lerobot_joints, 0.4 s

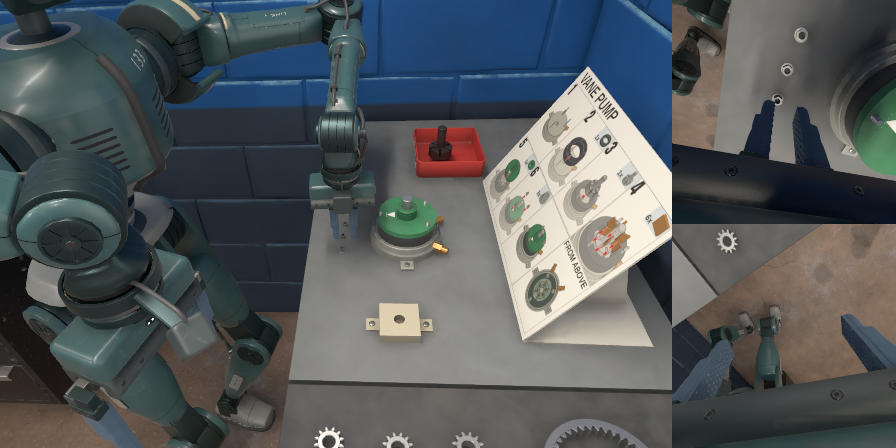R joints -25 128 31 116 -59 76 -139, 385 -287 245, 0 0 -100, 0 -100 0, 110. L joints 90 45 -107 118 82 -75 6, 384 161 49, 0 0 -100, 92 38 0, 20. Torso joints 427. Base. Camera 639 -440 636, -31 69 -66, 93 37 -6
{"right_j1.pos": -25.5, "right_j2.pos": 128.2, "right_j3.pos": 31.5, "right_j4.pos": 115.9, "right_j5.pos": -58.8, "right_j6.pos": 76.1, "right_j7.pos": -139.2, "right_grip.pos": 100, "left_j1.pos": 90.4, "left_j2.pos": 44.8, "left_j3.pos": -107.1, "left_j4.pos": 117.5, "left_j5.pos": 82.2, "left_j6.pos": -74.7, "left_j7.pos": 6.2, "left_grip.pos": 19, "t1.pos": 426.9, "forward.pos": 0.0, "left.pos": 0.0, "turn_left.pos": 0.0}

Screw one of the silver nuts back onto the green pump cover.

{"right_j1.pos": -25.5, "right_j2.pos": 128.2, "right_j3.pos": 31.5, "right_j4.pos": 115.9, "right_j5.pos": -58.8, "right_j6.pos": 76.0, "right_j7.pos": -139.2, "right_grip.pos": 100, "left_j1.pos": 88.2, "left_j2.pos": 44.0, "left_j3.pos": -108.0, "left_j4.pos": 117.7, "left_j5.pos": 79.6, "left_j6.pos": -73.4, "left_j7.pos": 10.3, "left_grip.pos": 18, "t1.pos": 426.9, "forward.pos": 0.0, "left.pos": 0.0, "turn_left.pos": 0.0}
